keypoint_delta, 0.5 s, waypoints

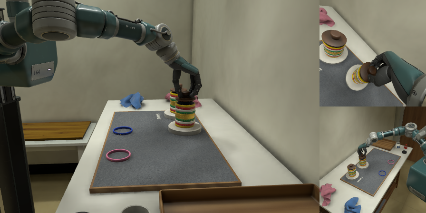R 90 210 919, 1 100 2, 95 -2 32, 21, tips 14 29 124, 22 66 125, 4 65 125, -12 61 121, -28 62 109. Camera 361, 0 27 96, 100 0 0

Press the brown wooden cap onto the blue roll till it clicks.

R498511500514499504486500495t502517495i499487496m500495498r500500500l500500500
